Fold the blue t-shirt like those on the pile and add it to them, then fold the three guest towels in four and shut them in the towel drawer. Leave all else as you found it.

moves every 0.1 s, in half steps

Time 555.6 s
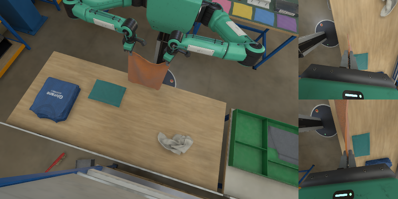C568 R484708409500600500475500403003e402663450 L545708393500600500446500416003e636644373

hold
hold
hold
hold
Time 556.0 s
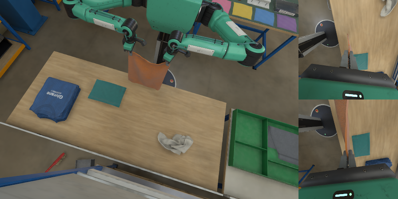C568 R484708409500600500475500403003e402663450 L545708393500600500446500416003e636644373

hold
hold
hold
hold
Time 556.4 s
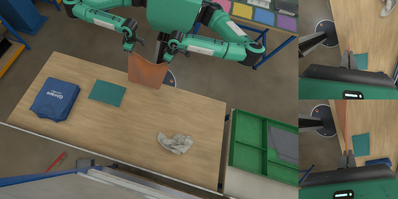C568 R484708409500600500475500403003e402663450 L545708393500600500446500416003e636644373

hold
hold
hold
hold
hold
